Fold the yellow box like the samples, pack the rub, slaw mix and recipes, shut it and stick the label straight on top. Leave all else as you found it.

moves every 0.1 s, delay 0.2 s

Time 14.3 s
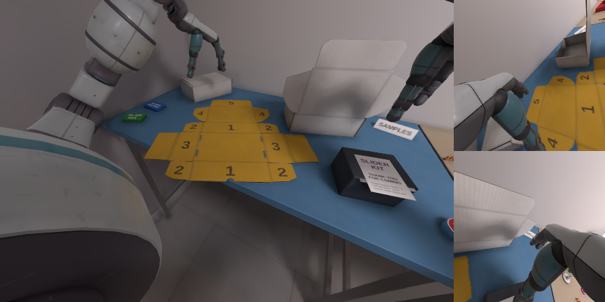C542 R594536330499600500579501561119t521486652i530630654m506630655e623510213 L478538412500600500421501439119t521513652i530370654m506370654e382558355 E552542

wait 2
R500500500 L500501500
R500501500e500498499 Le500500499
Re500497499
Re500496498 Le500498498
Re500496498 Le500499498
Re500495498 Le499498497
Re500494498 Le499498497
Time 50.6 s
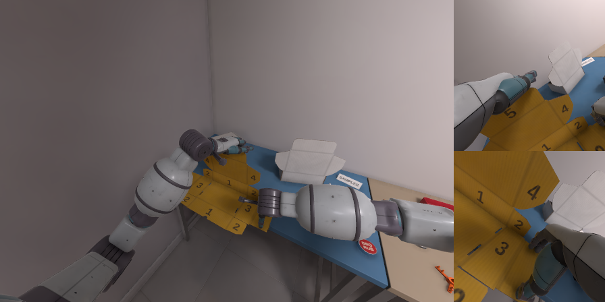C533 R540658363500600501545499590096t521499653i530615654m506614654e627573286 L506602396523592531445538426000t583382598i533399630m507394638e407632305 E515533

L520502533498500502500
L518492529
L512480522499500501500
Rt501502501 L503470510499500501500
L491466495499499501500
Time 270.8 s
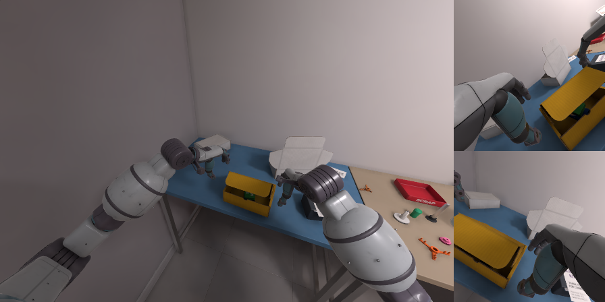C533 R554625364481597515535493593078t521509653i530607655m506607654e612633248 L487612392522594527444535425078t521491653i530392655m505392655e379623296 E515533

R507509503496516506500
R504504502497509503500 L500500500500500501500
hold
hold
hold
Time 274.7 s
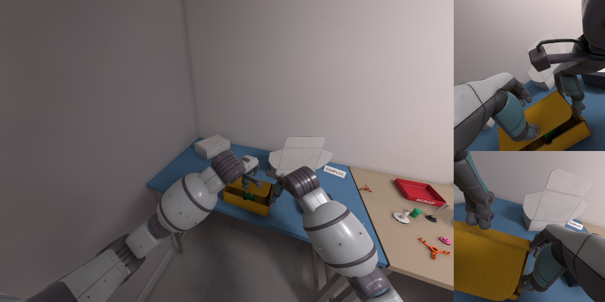C533 R552640375474596511552504586057t522519654i530596654m506596654e600638253 L521618378512596525456527415057t521481653i530404654m506404655e412635304 E515533

L499513498517500491500t499499500
L500514500516500492500e486516462
L501515504510500495500t500499500
L503513508
Rt497496500 L504511511498500501500
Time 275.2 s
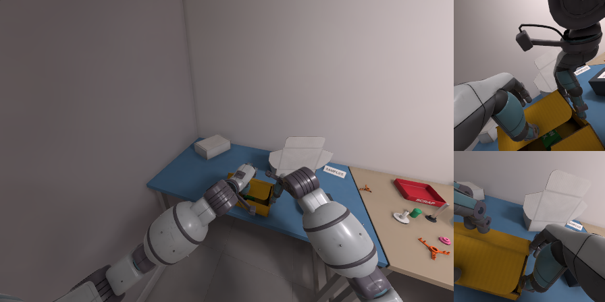C533 R552640375475596512552503586058t521519653i530596655m506596654e601638253 L521622378527581552463559428056t521480653i530404654m506404655e403644285 E515533

Ri501500499 L505510512495500502500
L504506509496500502500t501500500
Rt498497500
hold
Rt500502500i499499500
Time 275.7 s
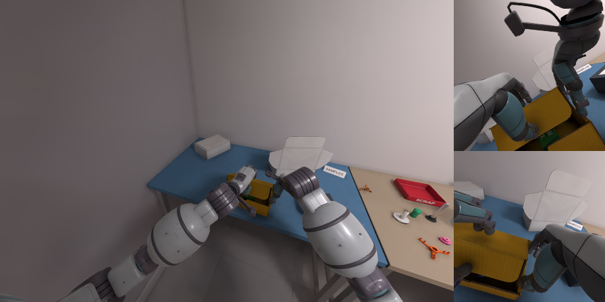C533 R552640375475596512552503586058t521518653i530596655m506596654e601638253 L523627381527581552463558427056t521480653i530404654m506404655e404644286 E515533

Rt501506500i499496500m500498500
Rt501508499i499495500 Lt501499500
hold
Rt500506500i500498500 L500504502
R499508501500500500500t500504500i500499500 L500509503
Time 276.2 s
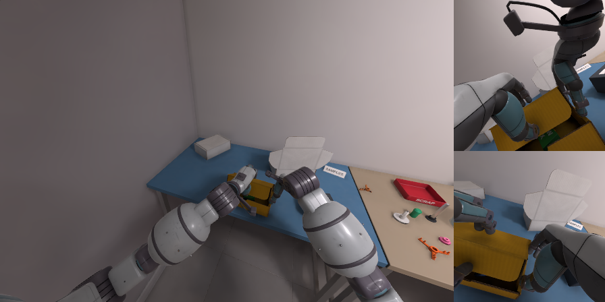C533 R552640374474596511551504586055t521520653i530595654m506595654e601638253 L523627381526582551462557427057t521481653i530404654m506404655e404644286 E515533

Rt500502500m500501500 L499513502
Ri500501500 L499513501
Rt500501500 L500512500499500500500
L500511501497500501500
L500509501496500502500
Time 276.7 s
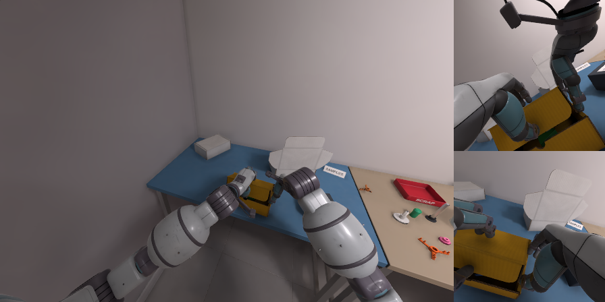C533 R551640374474596512551503586053t522521653i530594654m506595654e601638253 L522630381526582551462557427057t521481653i530404654m506404655e404645284 E515533

Rt500500501
Rm500501500
Lt500498500
hold
Ri500502500 L500503502
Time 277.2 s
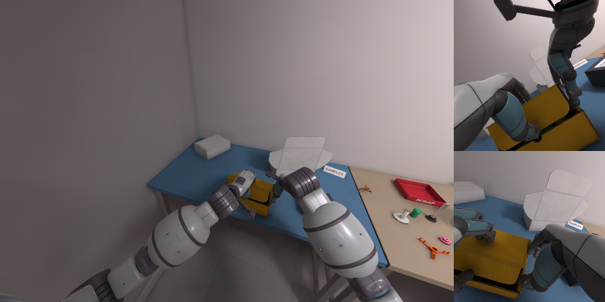C533 R551640374474596511551504586054t522521653i530594654m506596654e601638253 L522633381525584548462554425057t522481653i530403654m506404655e404645284 E515533

L499504500i500501500
L498505498498500501500t499498500
L496502497492500504500
L496499496487500507500e500486525
L496498497483500509500t500499500i500502500
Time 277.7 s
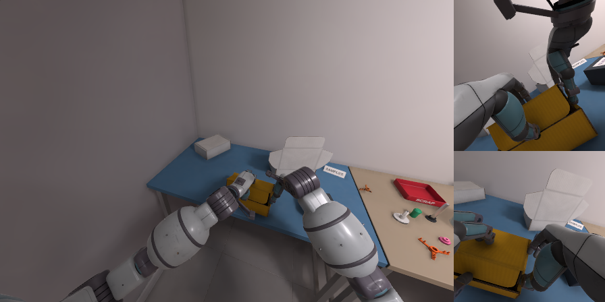C533 R551640374474596511551504586054t522521654i530595654m506596654e601638253 L522634380524585547461552424058t522481653i530403655m506402655e403645284 E515533

L497502497482500509500t500501500m500502499
Rt500499499 L499505498482501509500i500503500
L499508498484501508500m500503499
Rt499498500i500500501 L499509499487500506500
Ri500501501 L499511499491500505500i500501500m500503500
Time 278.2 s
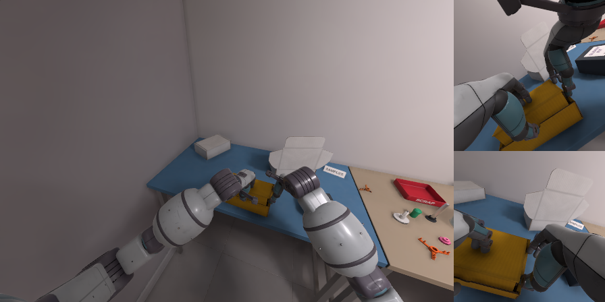C533 R551640374474596511551504586055t522520653i530596654m506596654e601638253 L519635377511597521455524414056t521480653i530404655m506402654e406639297 E515533

L500509500494500503500
L500509500496500502500
L500509500497500501500i501500500
Ri500502500 L500508500498500501500i501500500
L500505501i500499500
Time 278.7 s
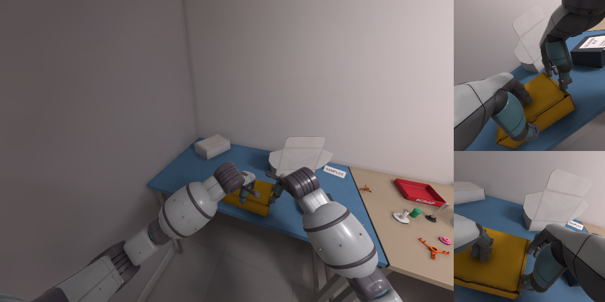C533 R551640375474596512551503586055t522520653i530595655m506596654e601638253 L519639376505599509454511412055t521480653i530405655m506405654e410637301 E515533

Li499500500m500499500
Rt498498500
Ri500502500
R500507500500500499500
R500501500t499503500i500497500m500497500 L500496502m500499500
R500491500t499507500i500493500m500493500 L500486502
R504483496503499497500t500510500i500489500m500490500 L498477504499503500500
R513479488507498495500t500502500i500498500m500498500 L494473508500507500500
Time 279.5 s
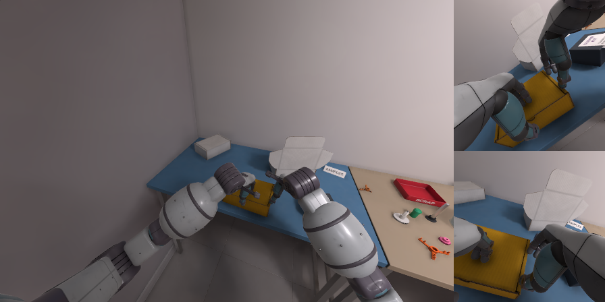C533 R552640374474596511551504586055t522521653i530596654m506596654e601638253 L519640375504600508454509412056t521480653i530404655m506404654e410637301 E515533

R524489479510496492500t501512498i500493499m500497499e530496468 L489480513500512501500
R531499473513495490500t500499500i500499500m500499500e537498450 L487488517499517501500
R535506470515495489500t500501500i500496500m500496500e538497439 L485494520499519501500
R535509469516495489500t499500501m500497501 L484496521499519500500
R535509470516494489500t500504500i500497500m500499500 L484496521499519499500
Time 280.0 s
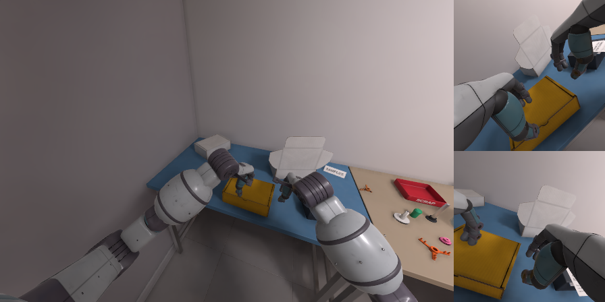C533 R560633368484596523547487587034t522532652i530585654m506587654e611636243 L515630380504600507441508420056t521480653i529404655m506404654e407630307 E515533

R534509469516494488500t501517497i500490498m500496499 L484496520499520499500
R535509470516494488500t500501500i500500501m500498500 L484495521500520500500
R535509470516495489500t500504499i500497499m500497499e523481430 L484496521500519500500
R536509470516495489500t499492502i500505501m500501501 L485495521499519500500
R536510470516494489500t500495501 L485496521499519500500
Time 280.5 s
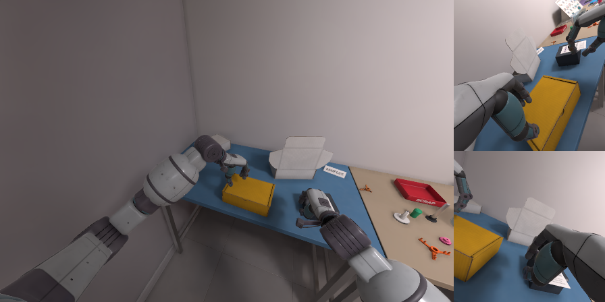C533 R578637354499588547533455583020t522540652i530578654m506583654e626632209 L508627390506600505417508444056t521480653i529404655m506404654e398621313 E515533

R535511470515494488500m500501501 L484495521500519500500
R535511471516495488500 L484496521500519500500
R527509477512496491500 L484495521499519501500
R515507487 L485495521499519501500
L485495522500519501500
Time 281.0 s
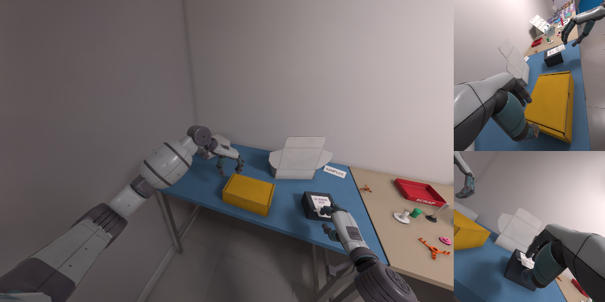C533 R595639340510571570514430570030t521533653i530583655m506583655e628625176 L500624400508600503404508474056t521480653i529404655m506404654e398613320 E515533

L485497522500519501500
R500502501 L489498516499515501500
L495498508
L499499501
hold
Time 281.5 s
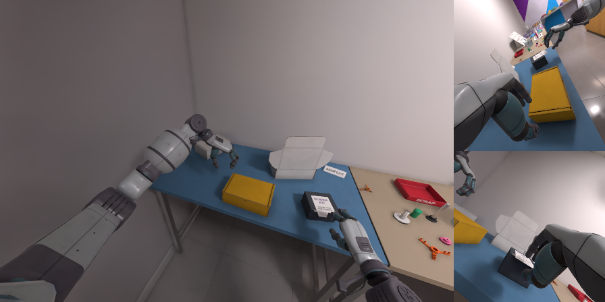C533 R599641337511567573510426566030t521533653i530583655m506583655e625626169 L493622410507600500400507506056t521480653i529404655m506404654e404604328 E515533

hold
hold
hold
R500501500 L500502500
R500501500 L500502499
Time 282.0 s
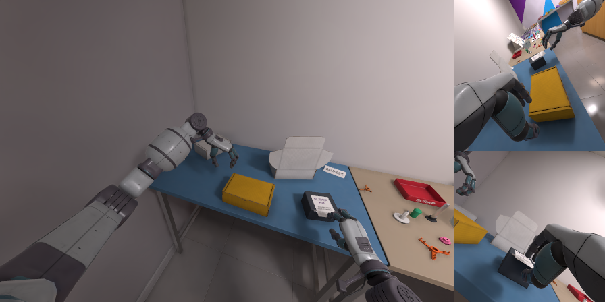C533 R599641337511567573510426566030t521533653i530583655m506583655e625626170 L493621411507600499400507507056t521480653i529404655m506404654e405603329 E515533

hold
hold
hold
R502503509
R504505518e502505517
